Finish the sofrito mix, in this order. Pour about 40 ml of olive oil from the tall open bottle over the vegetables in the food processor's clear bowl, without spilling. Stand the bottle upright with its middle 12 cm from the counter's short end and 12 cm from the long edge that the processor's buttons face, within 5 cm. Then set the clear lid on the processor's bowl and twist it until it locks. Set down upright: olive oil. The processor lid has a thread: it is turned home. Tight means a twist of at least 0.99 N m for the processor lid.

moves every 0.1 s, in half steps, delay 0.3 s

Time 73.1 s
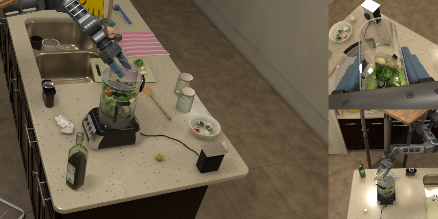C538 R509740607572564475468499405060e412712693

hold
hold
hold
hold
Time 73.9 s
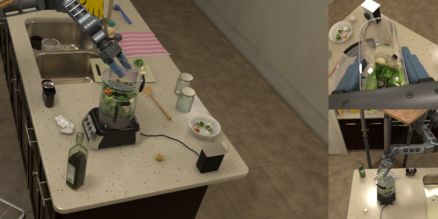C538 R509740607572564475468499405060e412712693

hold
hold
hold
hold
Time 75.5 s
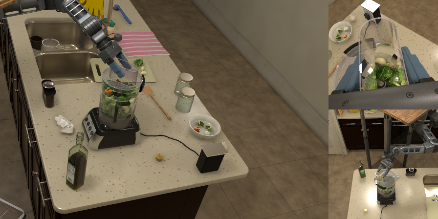C538 R509740607572564475468499405060e412712693

R497518503
R494526504
R494524504
R495520502
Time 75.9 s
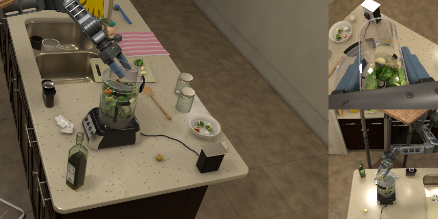C538 R509742608572564475468499405060e412713693

R497516501
R496512499
R496510499
R496504499
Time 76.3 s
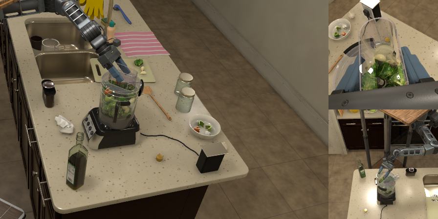C538 R509748609572564475467499405060e412717694

hold
hold
hold
hold
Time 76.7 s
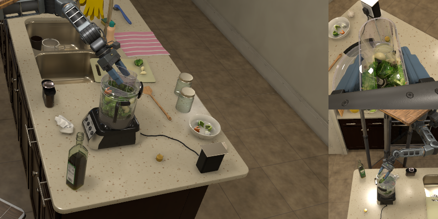C538 R509750609572564475468499405060e412718694

hold
hold
hold
R498502499
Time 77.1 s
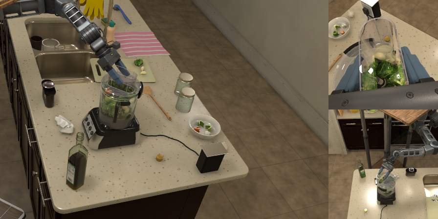C538 R509750609572564475468499405060e412718694

R498508499
R496512499
R496508499
R496504499
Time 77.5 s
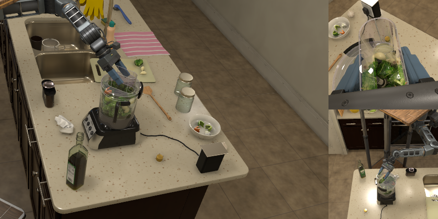C538 R509751609572564475468499405060e412719694

R498502499
hold
hold
hold
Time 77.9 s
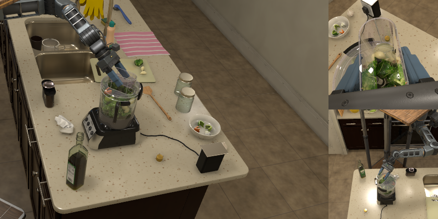C538 R509752609572564475468500405060e412719694

hold
hold
hold
hold
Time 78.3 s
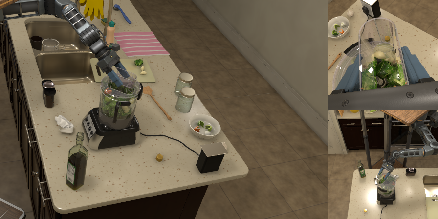C538 R509752609572564475468500405060e412719694

hold
hold
hold
hold
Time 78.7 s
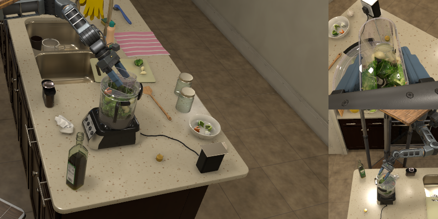C538 R509752609572564475468500405060e412720694

hold
hold
hold
hold
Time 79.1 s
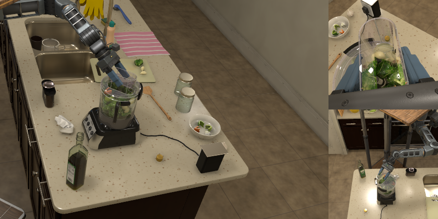C538 R509752609572564475468500405060e412720694

hold
hold
hold
hold
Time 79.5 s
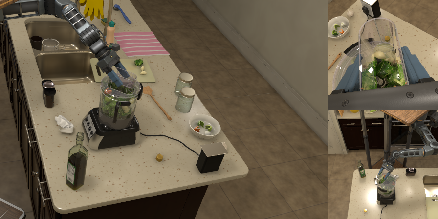C538 R509752609572564475468500405060e412720694

hold
hold
hold
hold
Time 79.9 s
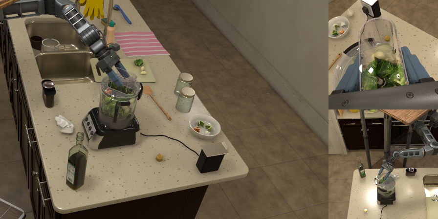C538 R509752609572564475468500405060e412720694

hold
hold
hold
hold
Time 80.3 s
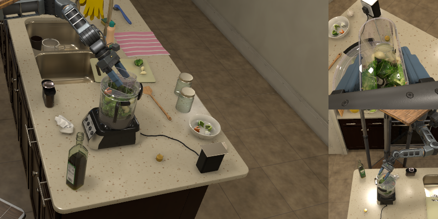C538 R509752609572564475468500405060e412720694

hold
hold
hold
hold
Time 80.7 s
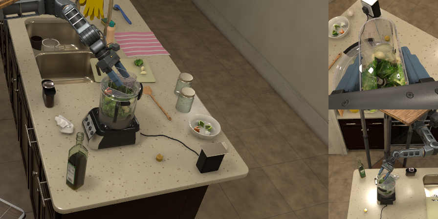C538 R509752609572564475468500405060e412720694

hold
hold
hold
hold
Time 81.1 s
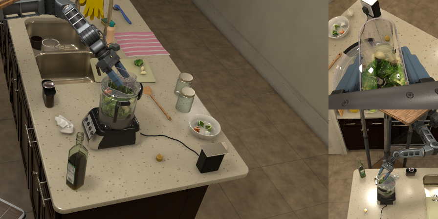C538 R509752609572564475468500405060e412720694

hold
hold
hold
hold
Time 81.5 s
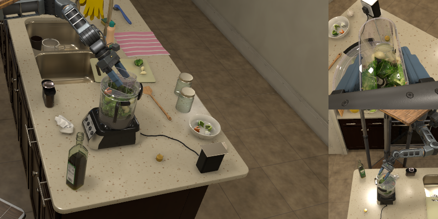C538 R509752609572564475468500405060e412720694

hold
hold
hold
hold
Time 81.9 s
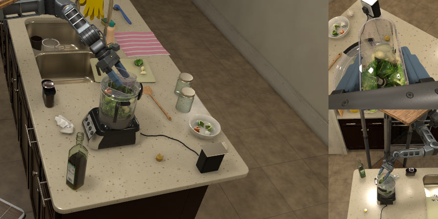C538 R509752609572564475468500405060e412720694

hold
hold
hold
hold
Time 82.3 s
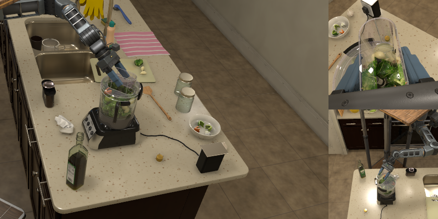C538 R509752609572564475468500405060e412720694

hold
hold
hold
hold
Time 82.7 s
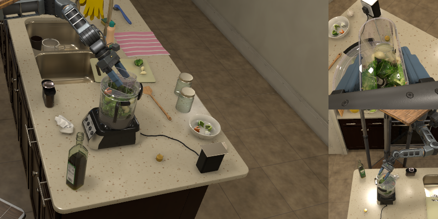C538 R509752609572564475468500405060e412720694

hold
hold
hold
R494502500498508499500e492502512
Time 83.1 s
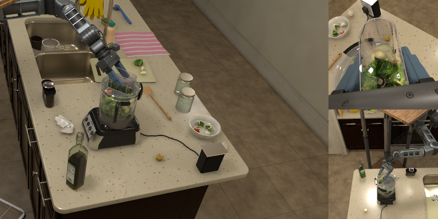C538 R509752609572564475468500405060e412720694

R490500499498520499500e488500517
R487502500500528500500
R485502499500532500500
R485502499500534500500
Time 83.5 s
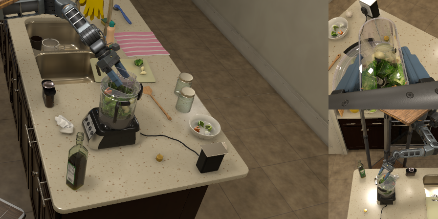C538 R508752608571564470462500408060e411719696

R485500499498534499500
R485500501498534499500
R485500501498534499500
R487500502498530499500
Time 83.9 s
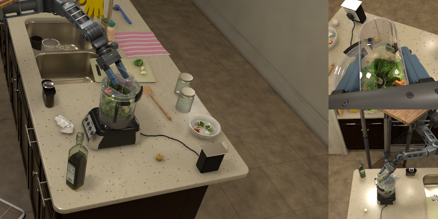C538 R506752608563564456443500418060e408720700

R489500500498526499500
R491500501498520499500
R491500501498518499500
hold
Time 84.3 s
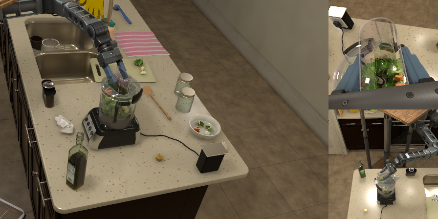C538 R504752608554564446430499429060e407723701

hold
R496500501500512500500
hold
hold
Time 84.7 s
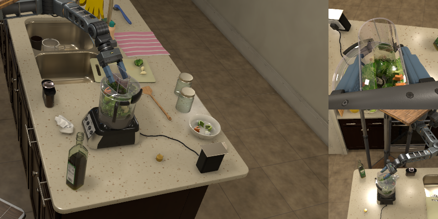C538 R503752609553564444428499431060e407724702

hold
hold
hold
hold
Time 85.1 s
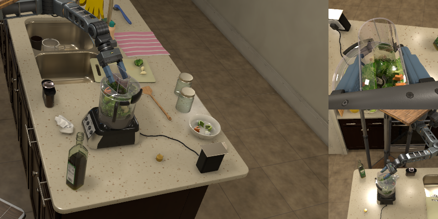C538 R503752609553564444428499431060e407724702

hold
hold
hold
hold
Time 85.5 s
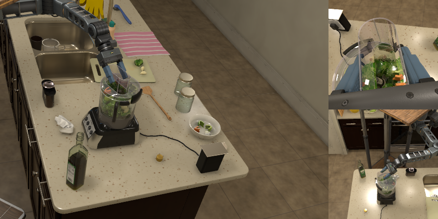C538 R503752609553564444428499431060e407724702

hold
hold
hold
hold
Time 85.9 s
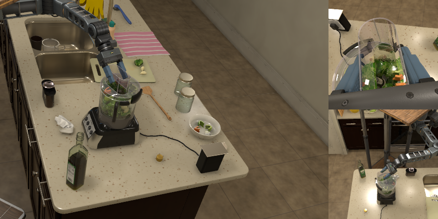C538 R503752609553564444428499431060e407724702

hold
hold
hold
hold
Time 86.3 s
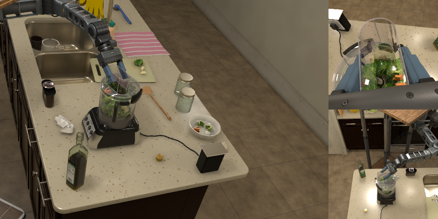C538 R503752609553564444428499431060e407724702

hold
hold
hold
hold
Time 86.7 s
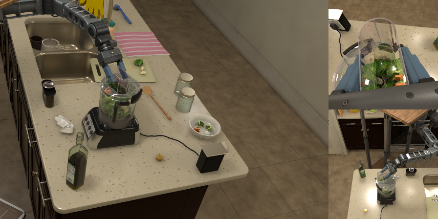C538 R503752609553564444428499431060e407724702

hold
hold
hold
hold
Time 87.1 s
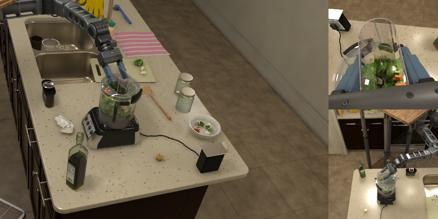C538 R503752609553564444428499431060e407724702

hold
hold
hold
hold
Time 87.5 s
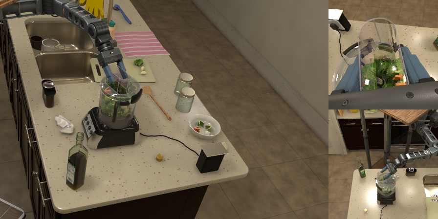C538 R503752609553564444428499431060e407724702

hold
hold
hold
hold
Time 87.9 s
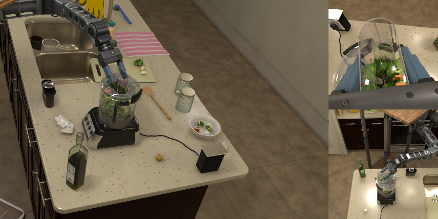C538 R503752609553564444428499431060e407724702

hold
hold
hold
hold
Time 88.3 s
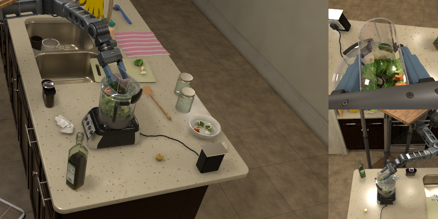C538 R503752609553564444428499431060e407724702

hold
hold
hold
hold
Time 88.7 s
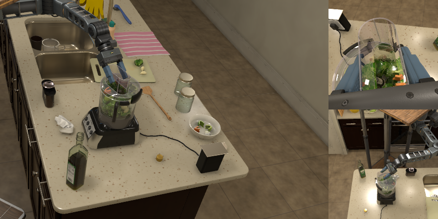C538 R503752609553564444428499431060e407724702

hold
hold
hold
hold
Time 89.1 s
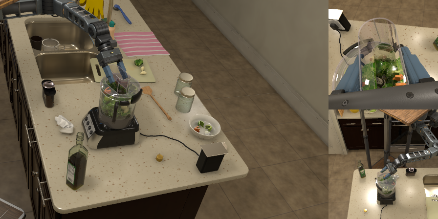C538 R503752609553564444428499431060e407724702

hold
hold
hold
hold
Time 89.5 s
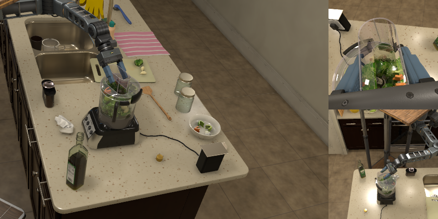C538 R503752609553564444428499431060e407724702

R498496499500508500500
R498492499500506500500
R498490499
hold
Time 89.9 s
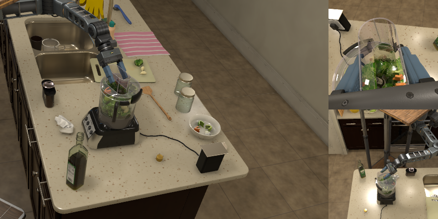C538 R503752609553564444428499431060e407724702

hold
hold
hold
hold
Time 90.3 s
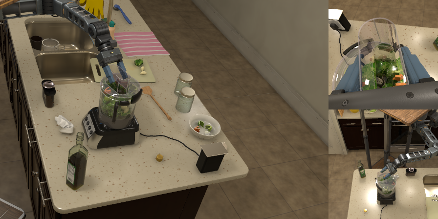C538 R503752609553564444428499431060e407724702

R498492499500506500533
hold
hold
hold
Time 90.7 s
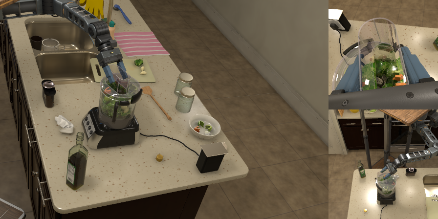C538 R503752609553564444428499431060e407724702

hold
hold
hold
R497496497500500500500
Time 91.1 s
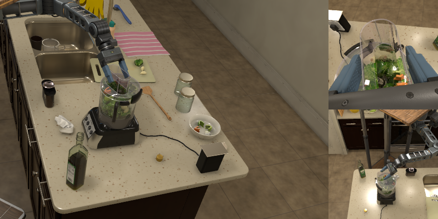C538 R503751609552564443426499432083e407724702

R496488501
R492476504
R486452510
R480426516
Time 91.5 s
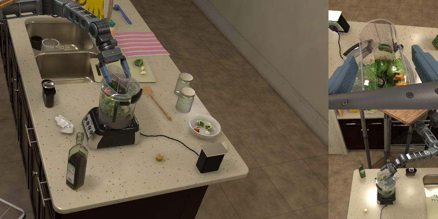C538 R503751609551564443426499433093e407724702

R474410525
R469404527
R465408534
R456412542
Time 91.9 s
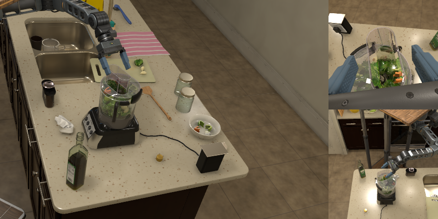C538 R500738613551564443426499433093e404717705

R452424547
R455438544
R465454532
R476470519
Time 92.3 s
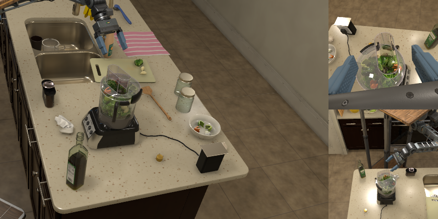C538 R492720622552564443426499433093e397709711

R486482510
hold
hold
hold
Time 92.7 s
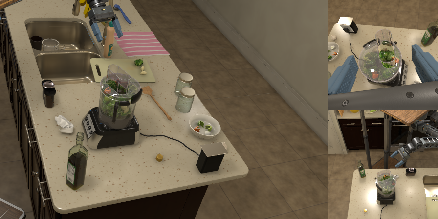C538 R487713627551564443426499433093e392706714

hold
hold
hold
R499496496
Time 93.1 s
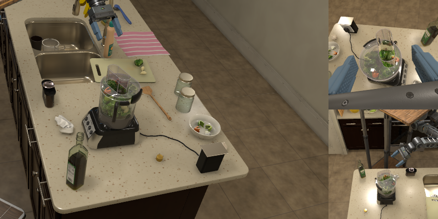C538 R487713628551564443426499433093e392706715

hold
hold
hold
hold
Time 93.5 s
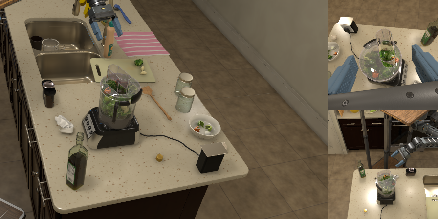C538 R487713627551564442426499433093e392706714

hold
hold
hold
hold
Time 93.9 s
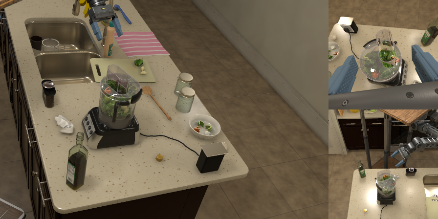C538 R487713627551564442426499433093e392706714

hold
hold
hold
hold
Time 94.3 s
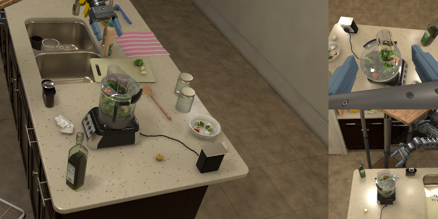C538 R487713627551564442426499433093e392706714

hold
hold
hold
hold
